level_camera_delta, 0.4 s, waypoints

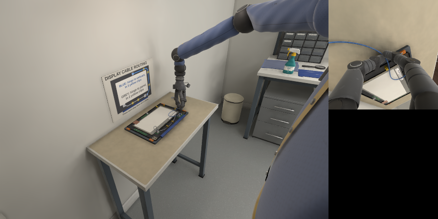R 74 621 1051, -6 95 -31, 40 -26 -88, 18, tips 0 -7 176, 15 7 175, -15 61 178. Base. Camera 1468, -3 52 85, 100 5 0

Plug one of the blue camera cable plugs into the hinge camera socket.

R500492500500500500496t500503499i500499500m500500500 B500500500
